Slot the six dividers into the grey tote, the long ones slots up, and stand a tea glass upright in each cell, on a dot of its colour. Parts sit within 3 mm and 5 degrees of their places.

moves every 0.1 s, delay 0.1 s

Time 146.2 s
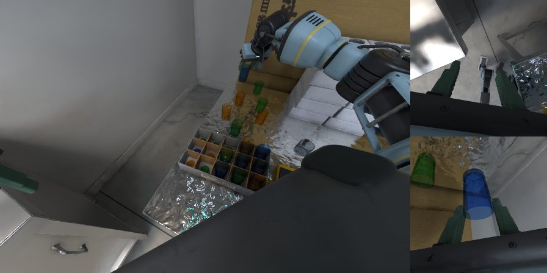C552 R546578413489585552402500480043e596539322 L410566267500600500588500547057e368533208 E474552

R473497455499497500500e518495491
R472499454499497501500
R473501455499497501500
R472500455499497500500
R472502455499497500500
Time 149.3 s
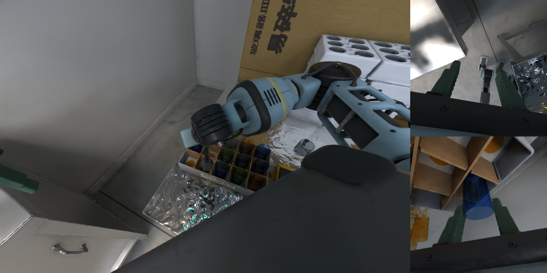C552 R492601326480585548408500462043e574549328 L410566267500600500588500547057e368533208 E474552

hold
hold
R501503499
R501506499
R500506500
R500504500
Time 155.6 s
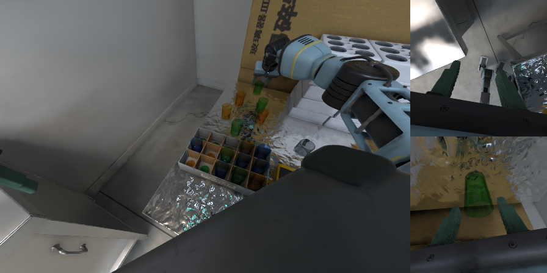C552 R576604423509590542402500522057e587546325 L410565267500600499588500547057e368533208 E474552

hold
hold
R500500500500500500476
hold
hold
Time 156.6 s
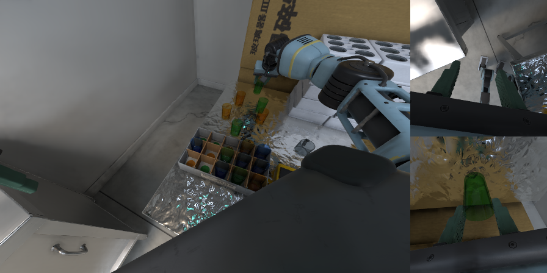C552 R576599423509590542402500521043e587544325 L410565267500600500588500547057e368533208 E474552

R495455494500496500500
R485457484500495500500
R476467473500493500500
R470477466500492500500
R466486462499492500500e521492489
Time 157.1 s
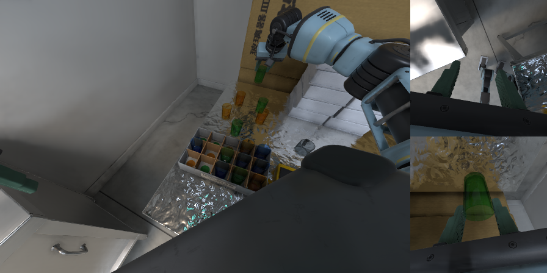C552 R566579413505590543401500510043e599536321 L410565267500600500588500547057e368533208 E474552

R464493461499492500500e515493493
R463498460499492500500
R463501459499492501500
R462499460499492501500
R463501459499492500500
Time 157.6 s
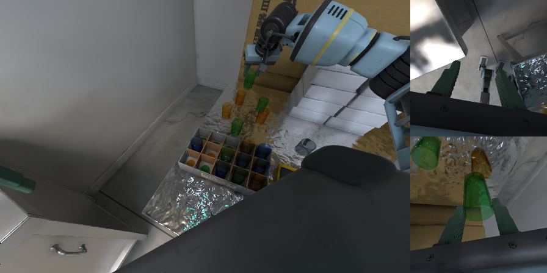C552 R546576391498590543400500495043e605534317 L410564267500600500588500547057e368533208 E474552

R463501460499492500500
R463502460499492501500
R462502459499492500500e493495504
R463501459500492500500
R463500460500492500500
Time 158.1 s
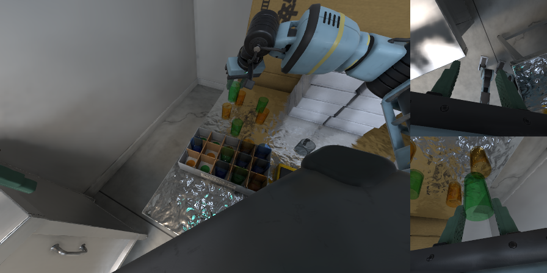C552 R528577371492590543402500482043e603534318 L410565267500600500588500547057e368533208 E474552

R463501460499492500500
R464501460499493500500
R464503460499493500500
R465503461499492501500e475497509
R470505467500493501500e477495507
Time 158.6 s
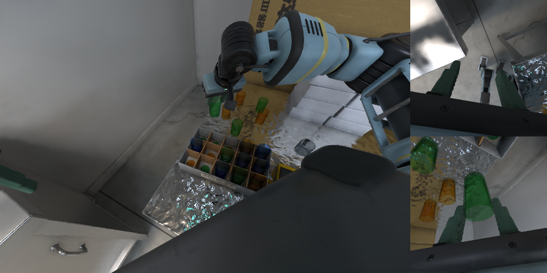C552 R505578348485590540406500466043e590533324 L410565267500600500588500547057e368533208 E474552

R476507473500495500500
R484508482
R492507491
R497504497
hold
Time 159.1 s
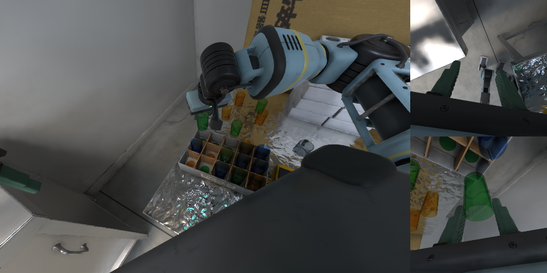C552 R497583339484590540407500462043e583534326 L410567268500600500588500547057e368533208 E474552

hold
hold
R500511499
R501523498
R500532498
R500535499
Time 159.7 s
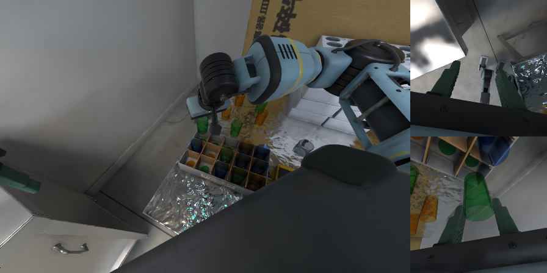C552 R497589339484590540407500462043e583539327 L410567268500600500588500547057e368533208 E474552

R500531500
R500523500e499508500
R500512500
hold
hold
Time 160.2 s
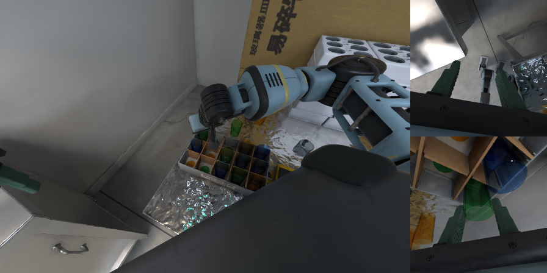C552 R497602339484590540407500462043e582544327 L410567268500600500588500547057e368533208 E474552

hold
R500502500
R500505500
R500505500
R500504500
hold
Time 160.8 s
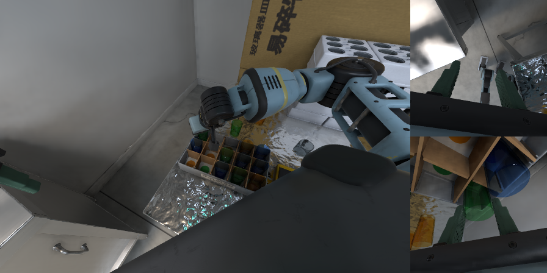C552 R498604339484590540407500462043e582545327 L410566268500600500588500547057e368533208 E474552

hold
hold
R500500500
R500502500500500500514
hold
hold
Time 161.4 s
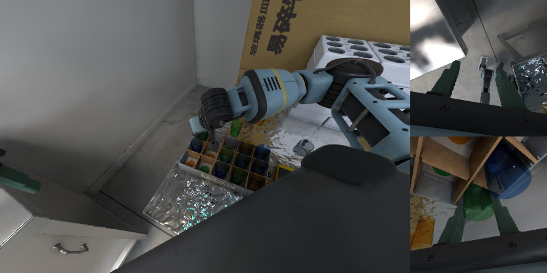C552 R498605339484590540407500462056e582545327 L410566268500600500588500547057e368533208 E474552

hold
R500498500
R500489500
R502479501499500500500
R513474503494500497500
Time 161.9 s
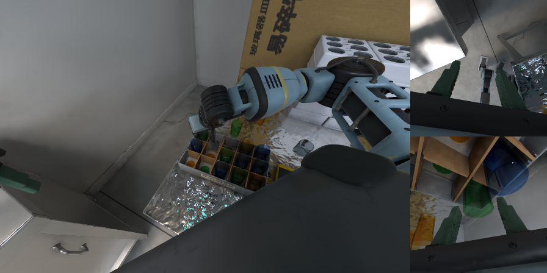C552 R498600339484590539407500462057e583543327 L410567268500600500588500547057e368533208 E474552

R527474506489500495500
R538482510487500495500
R545492512487500494500e532492488
R548499513487500494500e530496487
R547503513486500494500e528500487
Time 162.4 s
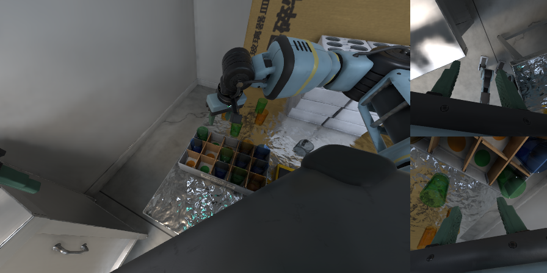C552 R519592344493598517407500462057e599538321 L410566267500600500588500547057e368533208 E474552

R540508511488500495500e519501490
R532511509490500496500e512503493
R520512505493500496500
R509510502496500498500
R502505500499500499500
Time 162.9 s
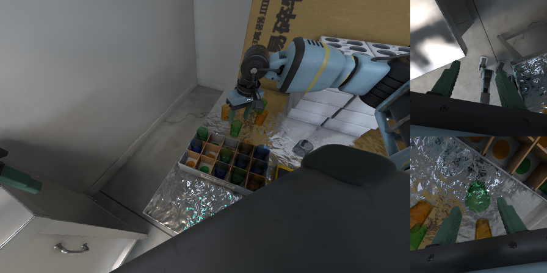C552 R533597348499600500407500462057e605540318 L410567268500600500588500547057e368534208 E474552

R500501500
hold
hold
R499511501e499509501 Le499505503
R499521502
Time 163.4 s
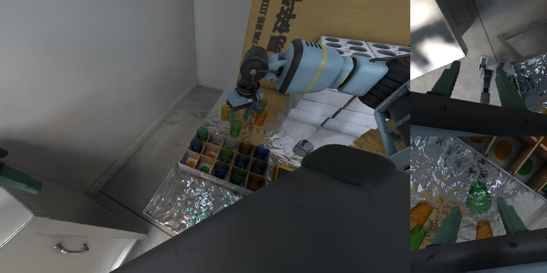C552 R533598348500600500407500462057e605540318 L410567268500600500588500547057e368533208 E474552

R500519501
R500511501
R500506500
hold
hold
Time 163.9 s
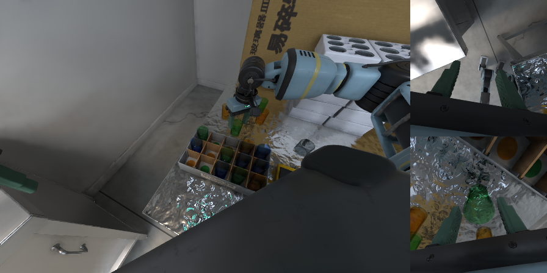C552 R533604348500600500407500462057e604543318 L410565267500600500588500547057e368533208 E474552

R500500500500500500476
hold
hold
hold
R500494500
R500484500
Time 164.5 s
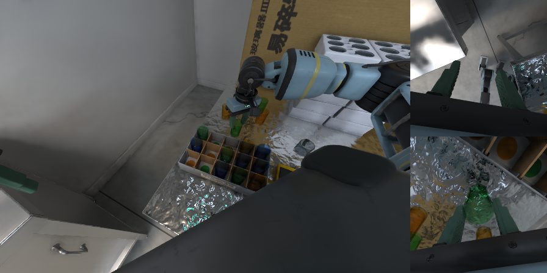C552 R534604348500600500407500462044e604542318 L410565267500600500588500547057e368533208 E474552

R500470499
R498458497
R492457490
R483462478e490483505
R476472468
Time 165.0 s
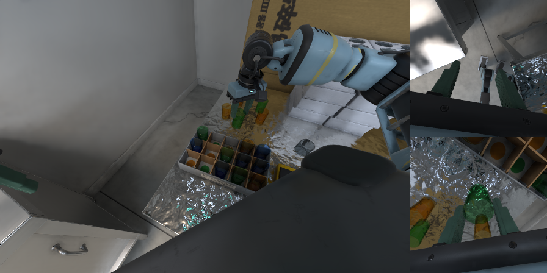C552 R531585345500600500407500462044e602535319 L410565267500600500588500547057e368533208 E474552

R472483463
R469491460
R468496458
R468500458e471494511
R469502459e468493510
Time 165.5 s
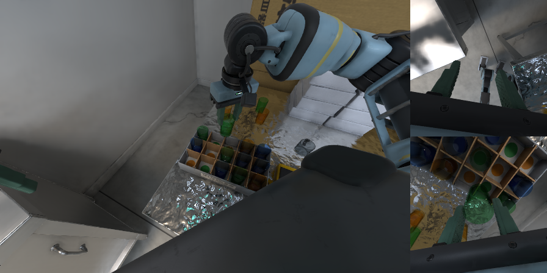C552 R514578323500600501407500462044e589531324 L410565267500600500588500547057e368533208 E474552

R472504462e467495509
R475505467
R482506477499500501500
R490507487
R496506494
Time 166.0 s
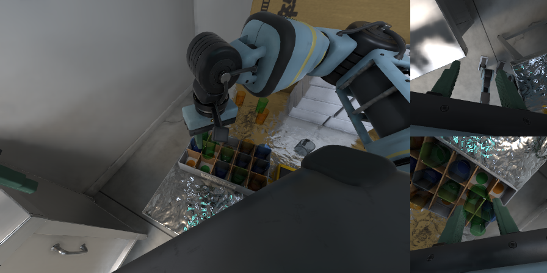C552 R501580306499600500407500462044e575530328 L410565267500600500588500547057e368533208 E474552

hold
hold
R500500500
hold
R499505500
R498515501501500499500
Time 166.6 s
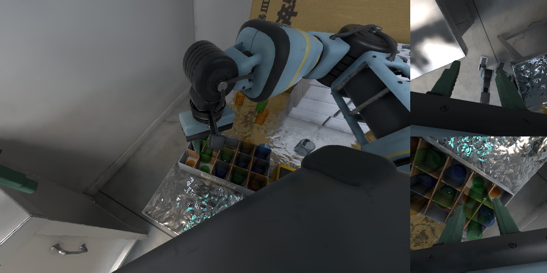C552 R500582305499600500407499462044e574531328 L410565267500600500588500547057e368533208 E474552

R498526501
R499534500
R500534499
R501528499e499513500
R500520500e500507500
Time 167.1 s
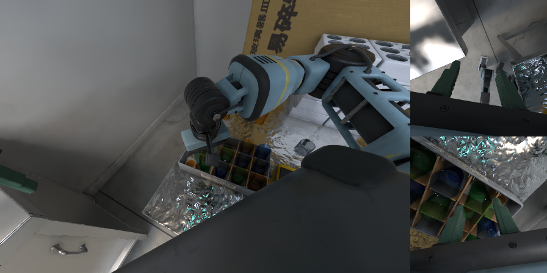C552 R500599305500600501407501462044e573540328 L410565267500600500588500547057e368533208 E474552

R500513500
R500507500
hold
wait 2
R500500500
R500501500500499500513
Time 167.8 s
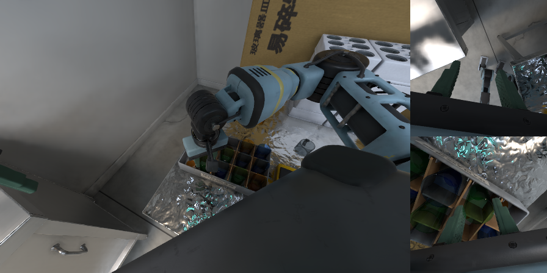C552 R500603305500600501407501462044e573541328 L410565267500600500588500547057e368533208 E474552

R500502500
hold
hold
R500498500
R500489500
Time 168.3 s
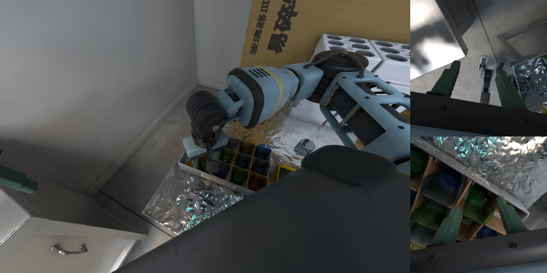C552 R500603305500600501408501461057e573542328 L410565267500600500588500547057e368533208 E474552

R501479503
R506476516
R511477530
R515484541
R516492545
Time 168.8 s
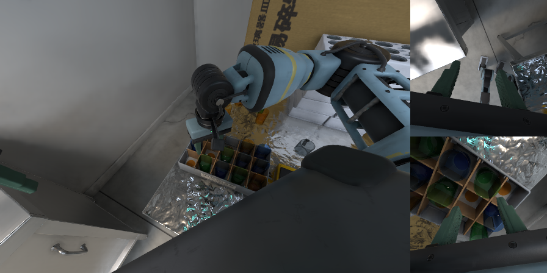C552 R504592317500600501408500461057e580537327 L410565267500600500588500547057e368533208 E474552

R517496547
R518498547
R518499548e513498496
R517500548e509497497
R517500547
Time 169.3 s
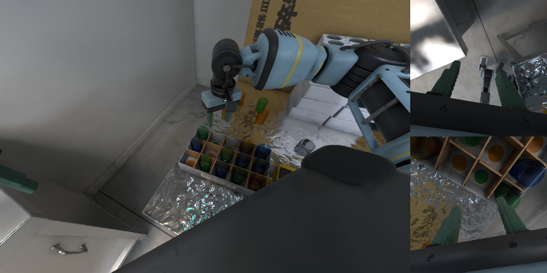C552 R513591340500600500408500461057e588537325 L410565267500600500588500547057e368533208 E474552

R517501548
R517502548
R517504546
R515507540
R511509531
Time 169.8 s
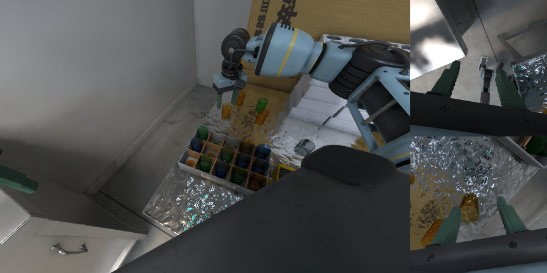C552 R523592366500600499408500461057e588538325 L410565267500600500588500547057e368533208 E474552

R506509520
R503508510
R501505503
hold
hold
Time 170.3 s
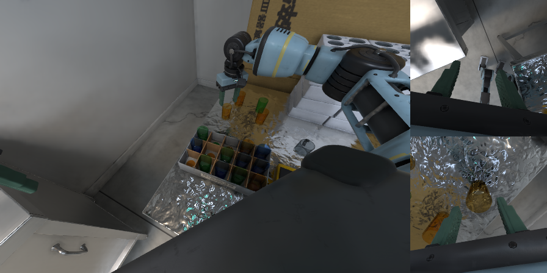C552 R526596374500600500408500461057e586540326 L410565267500600500588500547057e368533208 E474552

R499511500
R499521500
R500520500
R500513500
hold
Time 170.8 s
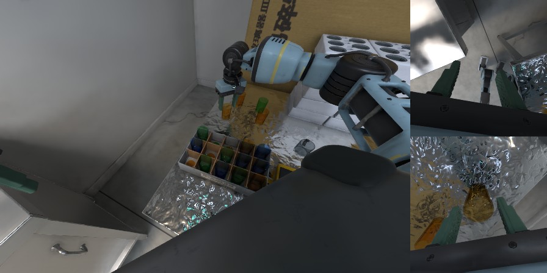C552 R526604373500600500408500461057e586543326 L410565267500600500588500547057e368533208 E474552

hold
R500500500500501500476
hold
hold
hold
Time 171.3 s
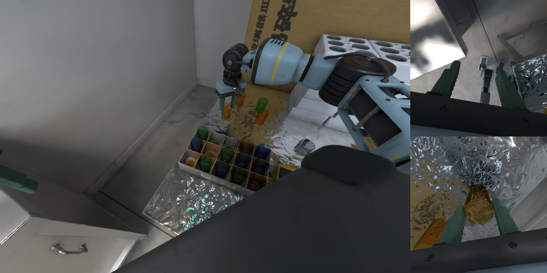C552 R526604373500600500407500462043e586543326 L410565267500600500588500547057e368533208 E474552

R500499500
R500490500
R500477500
R499465498e501482500
R497457494
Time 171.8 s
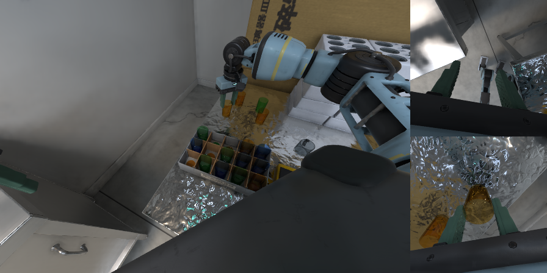C552 R525595373500600500407500462042e586538326 L410565267500600500588500547057e368533208 E474552

R491459484
R483466473
R478477464
R476486460
R474492458
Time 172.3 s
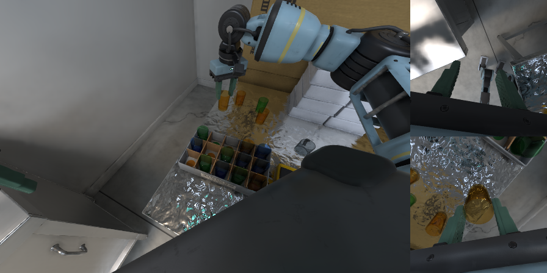C552 R516578358500600501407500462042e586532325 L410565267500600500588500547057e368533208 E474552

R473496457
R474498457e488494503
R474500457499499501500
R474501457
R474501457499500500500
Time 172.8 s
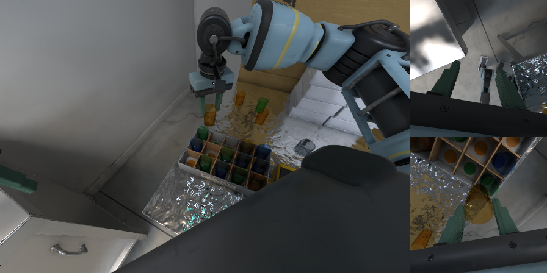C552 R503578337500600501408500462042e580530327 L410565267500600500588500547057e368533208 E474552

R474501458
R474503459
R478505464
R483505471e480498501
R489506481e486498500
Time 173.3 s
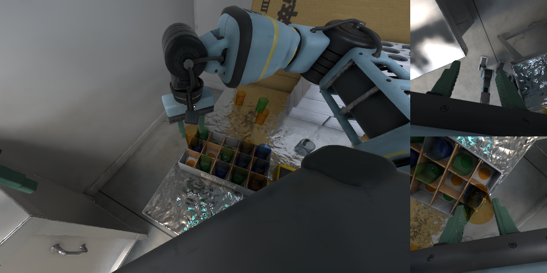C552 R488579313500600500408500462042e564529328 L410565267500600499588500547057e368533208 E474552

R494506490
R497504496
R499501499
hold
hold
R500510500
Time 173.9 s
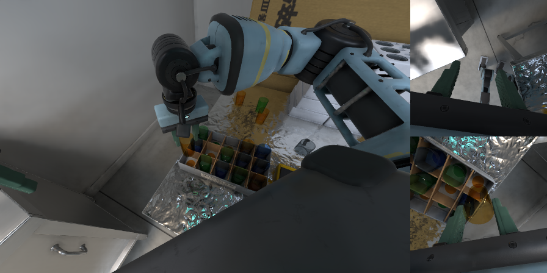C552 R487581311500600500408500462042e562529328 L410565267500600500588500547057e368533208 E474552

R500522499
R500532499
R500535500500500501500
R500532500
R500525500
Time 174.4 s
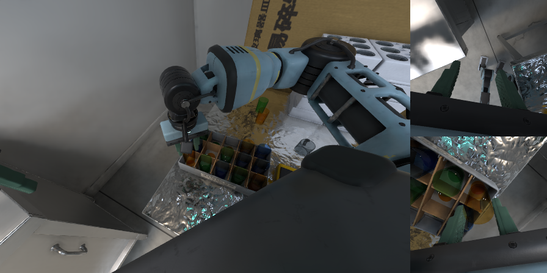C552 R487596310499600500408499462042e562536329 L410565267500600500588500547057e368533208 E474552

R500516500
R500510500
hold
hold
hold
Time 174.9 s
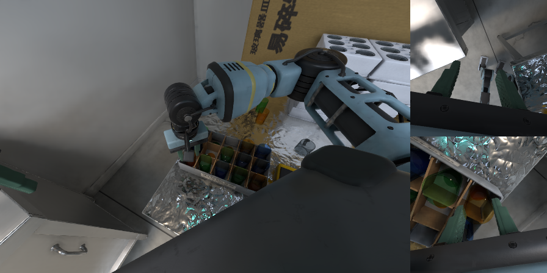C552 R487602310499600500408499462042e562541329 L410565267500600500588500547057e368533208 E474552

R500500500
hold
R500501500
R500502500500500500515
hold
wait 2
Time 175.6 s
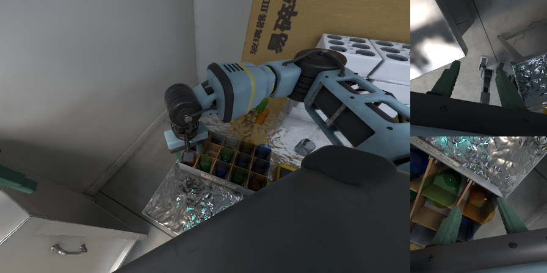C552 R487603311499600500408499462057e562541329 L410565267500600500588500547057e368533208 E474552

R500498500
R500489500
R502479502e504486500
R514476509e515483499
R527479518
R535485525
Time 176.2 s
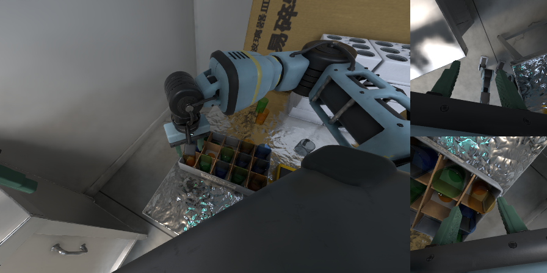C552 R491594314499600501408499462057e569536329 L410565267500600500588500547057e368533208 E474552

R539491528
R541496529
R542498529
R541500529
R541500529e535498486
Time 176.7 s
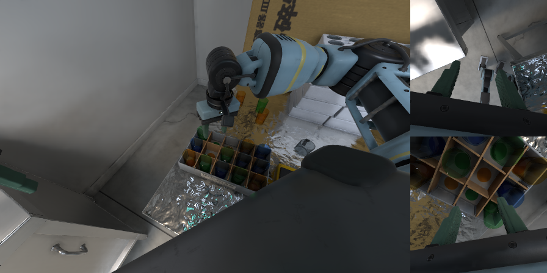C552 R513591329499600500408499462057e593536324 L410565267500600500588500547057e368533208 E474552

R541500529501500499500
R540500529
R541500529
R541500529
R541501529
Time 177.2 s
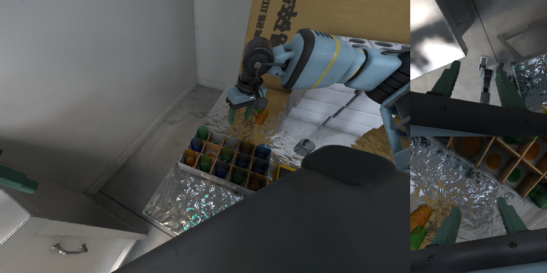C552 R534591343499600500408499462057e606537317 L410565267500600500588500547057e368533208 E474552

R541501529
R541502529
R540504529
R534507525e509498493
R527509520e505498496
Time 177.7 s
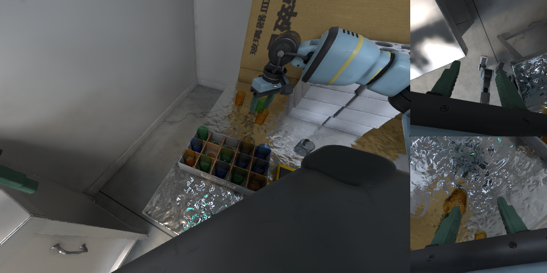C552 R559593360499600499408499462057e617538309 L410565267500600500588500547057e368533208 E474552

R517509512e502503498
R508508506
R503505502
hold
hold
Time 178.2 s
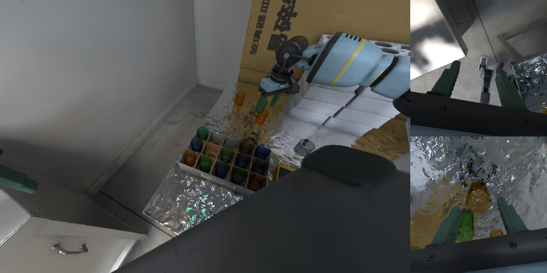C552 R565597365499600500408499462057e618539309 L410566267500600500588500547057e368533208 E474552

hold
hold
R500511500
R499520501500500499500
R499519501
R500512500
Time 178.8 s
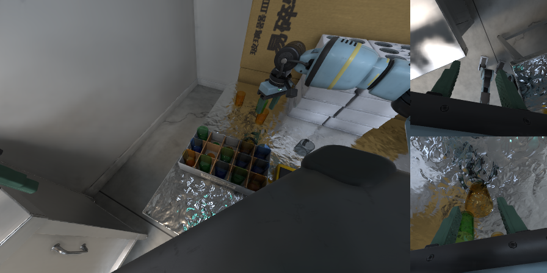C552 R565602365500600500408500462057e617541309 L410566267500600500588500547057e368533208 E474552

R501506499
hold
R500500500
R500500501500500500476
hold
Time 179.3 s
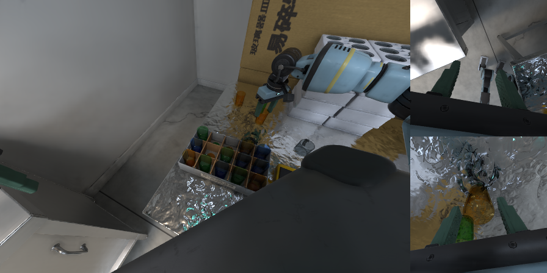C552 R565604365500600500408500462057e617541309 L410566267500600500588500547057e368533208 E474552

hold
hold
R500498500
R500488500
R499476499
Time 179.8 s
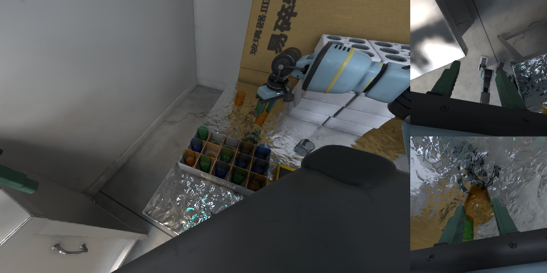C552 R565603365501600500408500462042e617541309 L410566267500600500588500547057e368533208 E474552

R498463498
R495455495
R484459484
R473467474e497488503
R466478467e494490505
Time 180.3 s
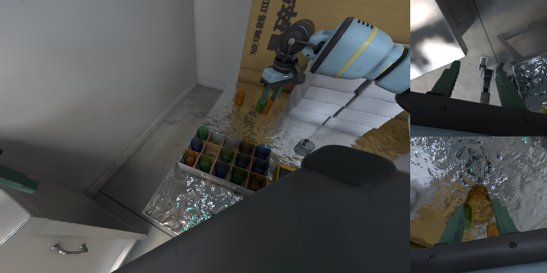C552 R562585362500600500408500462042e617537309 L410566267500600500588500547057e368533208 E474552

R463488464e492494507
R463495463e489497507
R462499463499500501500e487497509
R461501462e483496512
R462502463e480495513
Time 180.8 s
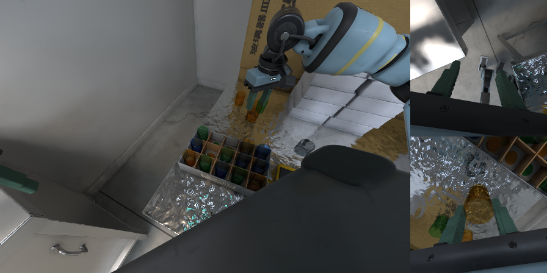C552 R539578341500600500408500462042e610532314 L410565267500600499588500547057e368533208 E474552

R467504468
R474507474
R483507484
R491507491
hold
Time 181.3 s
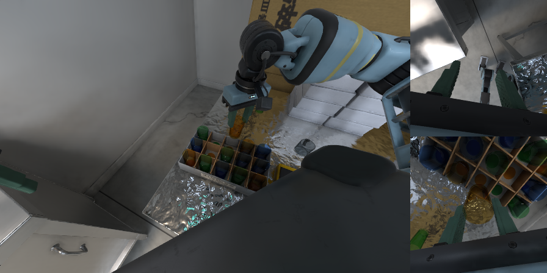C552 R525581327500600500408500462042e601532319 L410565267500600500588500547057e368533208 E474552

R499501499
hold
hold
R501510501
R501522501
